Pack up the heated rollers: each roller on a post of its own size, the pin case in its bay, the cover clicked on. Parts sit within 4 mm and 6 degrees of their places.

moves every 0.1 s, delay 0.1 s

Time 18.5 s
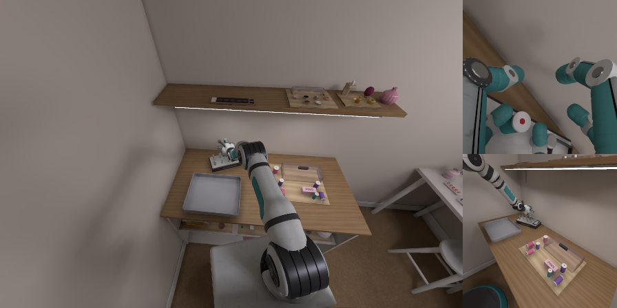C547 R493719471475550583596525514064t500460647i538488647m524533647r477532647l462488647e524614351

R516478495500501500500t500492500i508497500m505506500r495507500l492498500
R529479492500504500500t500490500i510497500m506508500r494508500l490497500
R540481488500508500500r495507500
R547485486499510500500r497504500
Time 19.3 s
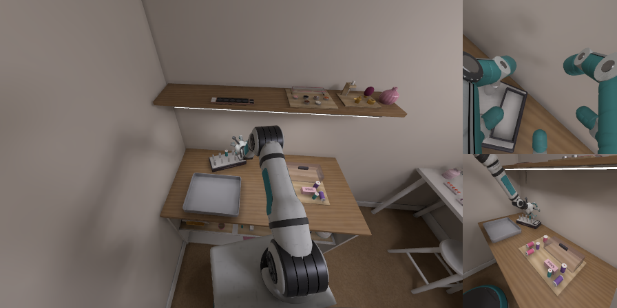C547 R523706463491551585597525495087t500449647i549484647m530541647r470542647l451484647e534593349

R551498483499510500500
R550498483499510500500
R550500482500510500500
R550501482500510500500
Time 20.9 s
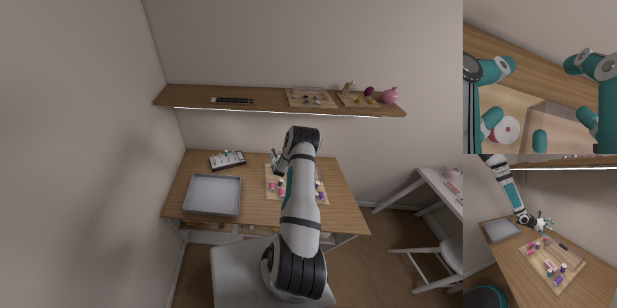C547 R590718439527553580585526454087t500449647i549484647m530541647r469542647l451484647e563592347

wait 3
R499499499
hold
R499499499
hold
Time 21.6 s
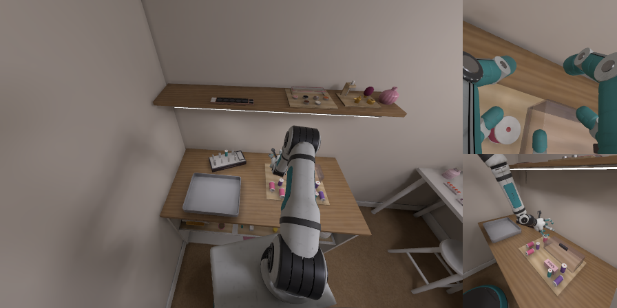C547 R590719439527553580585526454087t500449647i549484647m530541647r469542647l451484647e563592347

hold
hold
R501506498501501500500
R501513497
R501518497
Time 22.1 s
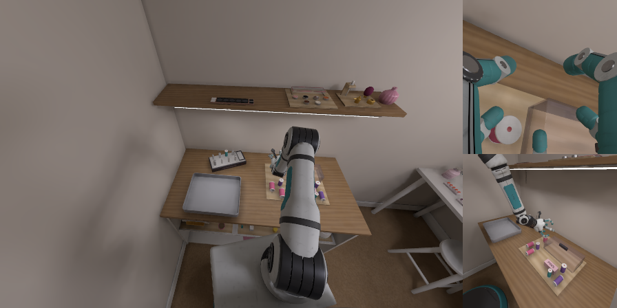C547 R590721438528553580585526454087t500449647i549484647m530541647r469542647l451484647e563593347

R501518498
R500518498
R500515499t500502500i498501500m499498500r501499500l502501500
R500511499t500505500i495502500m497496500r503496500l505502500
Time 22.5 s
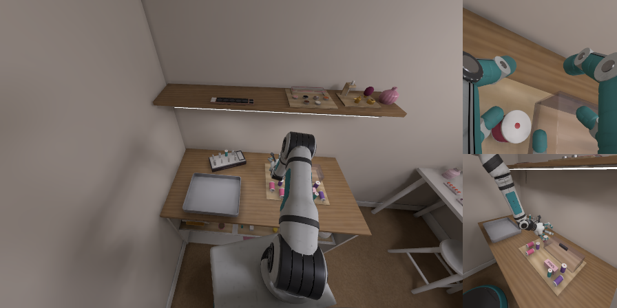C547 R590729438528553580585526454087t500449647i549484647m530541647r469542647l451484647e563600349

R500506499t500505500
R500504498t500505500i495501500m497496500r503496500l505501500
R499502498t500505500i495501500m497496500r503496500l505501500
R499501498t500504500i496501500m497496500r503496500l504501500
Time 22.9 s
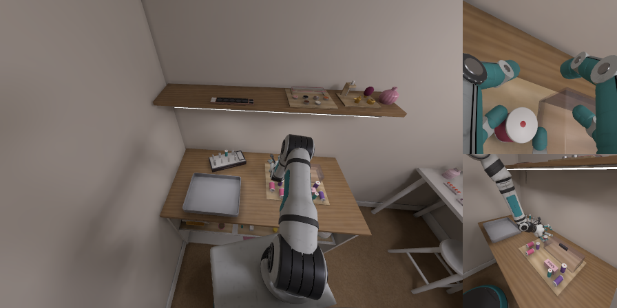C547 R590732438528553580585526454076t500454647i544486647m527537647r472538647l456486647e564604350

R500501498t500504499i495502499m496495499r503495499l505502499
R500501497t500504499i495502499m496496499r503496499l505502499
R500501497t500501500i499500500m499500500r501499500l501501500
Rt500499500m501501500
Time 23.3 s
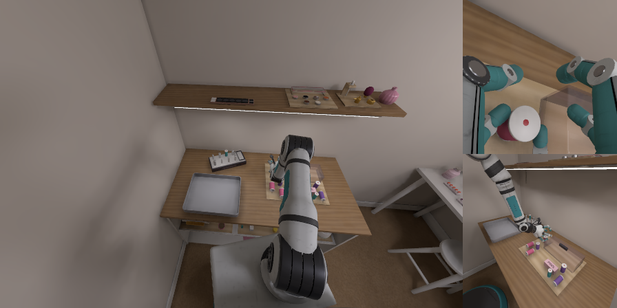C547 R590733437528553580585526454066t500460646i538488646m523532646r476534646l461486646e564605350

Rr499499500
Rt500499500i501500500m501501500l499502500
hold
Ri501500500
R500497499l499502500
R500494499r498498500
R500491499
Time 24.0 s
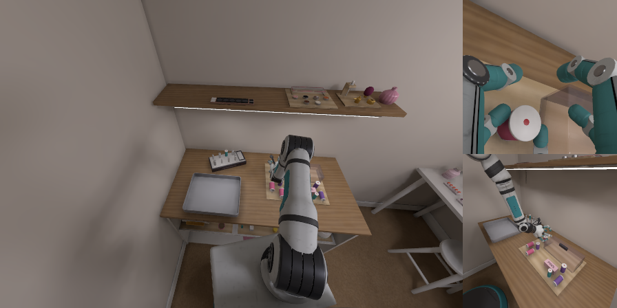C547 R590733437528553580585526454068t500458646i540487646m524534646r476535646l460486647e564605350

R500487499l500502500
R500484499
R500483500r500498500l501502500
R500484499
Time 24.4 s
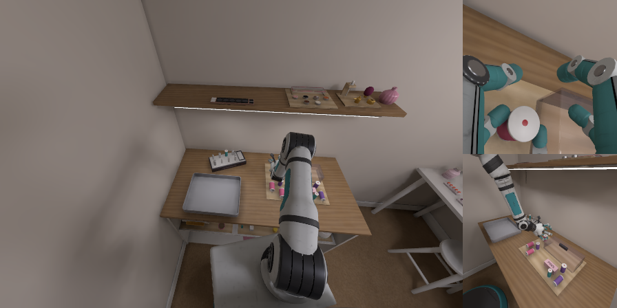C547 R590728437528553580585526454068t500458646i540487646m524534646r475534647l459487647e563600349

R500486499
R500490499l502502499
R500494500l503502499
hold
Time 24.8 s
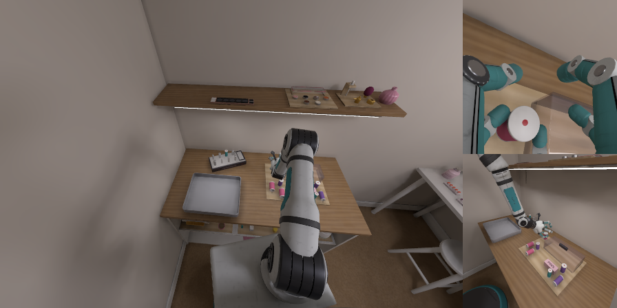C547 R590723437528553580585526454068t500458646i540487646m524534646r475535647l459487647e563595348

hold
Rr501497499
R500498499
R498493500
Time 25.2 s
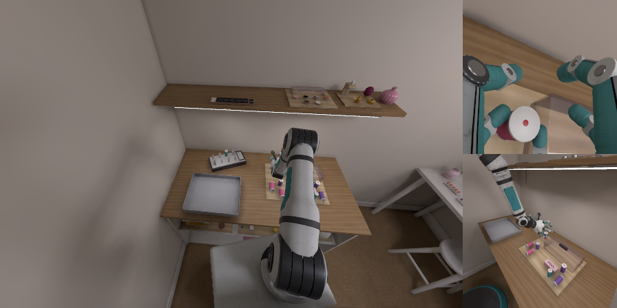C547 R590722437528553580585526454068t500458646i540487646m524534646r475535647l460487647e563595348

R495487501
R487481506500498500500r501497500l503503500
R478477511500495500500
R468477516500492500500
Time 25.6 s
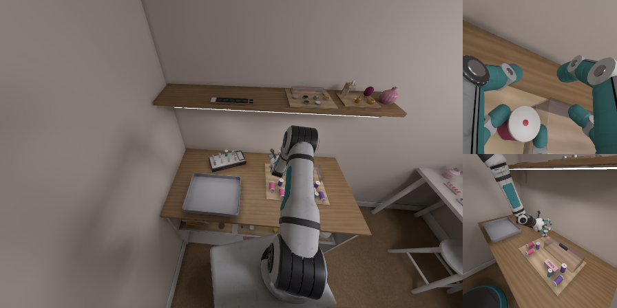C547 R587718438527553581585526454068t500458646i540487646m524534646r475534647l460487647e561591347

R462478519500489500500
R458481521500488500500
R457483522500488500500r500496499
R456485522499487500500r499496499
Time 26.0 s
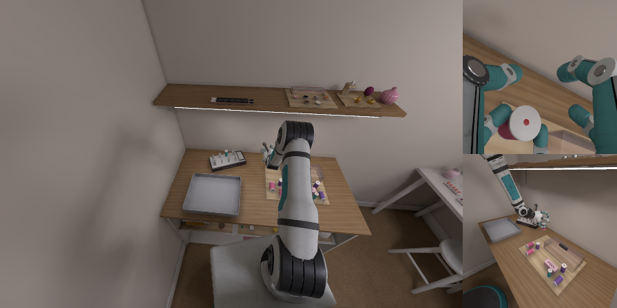C547 R571709447515553584591526467068t500458646i540487646m524534646r476534647l461487647e555586346

R456486521499487500500l501503499
R456488521500487500500
R455490521500487500500
R454492520500486500500
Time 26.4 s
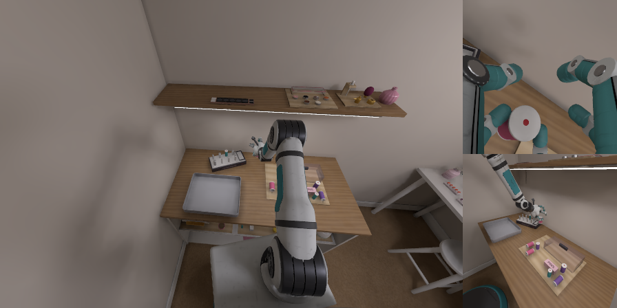C547 R551703457499554584596525485068t500458646i540487646m524534646r476534647l460487647e548585346

R454492520500486500500
R454494520500486500500
R454496520500487500500l502503499
R455499520500487500500
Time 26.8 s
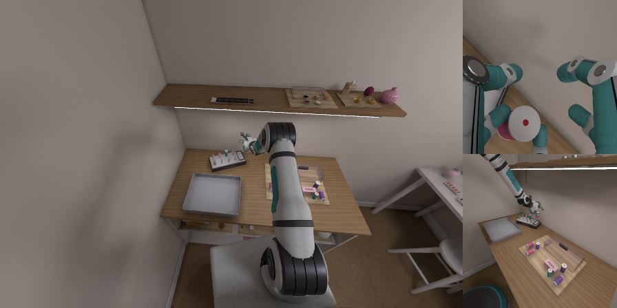C547 R530701466483554582597525504068t500458646i540487646m524534646r476534647l460487647e542589348

R456502518500487500500
R462507515500489500500
R469511512500491500500
R481513507500495500500r499497499
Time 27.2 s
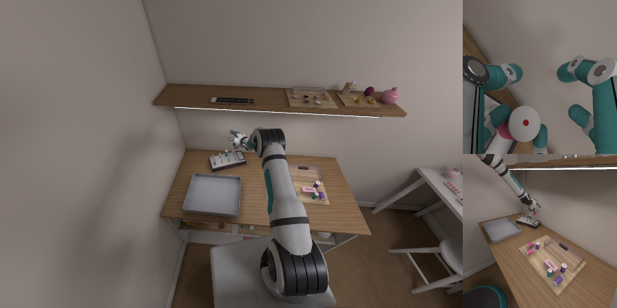C547 R511702474468554578595524522068t500458646i540487646m524534646r476534647l460487646e537598351

R491511503l501503499
R498506500
R500501499
hold
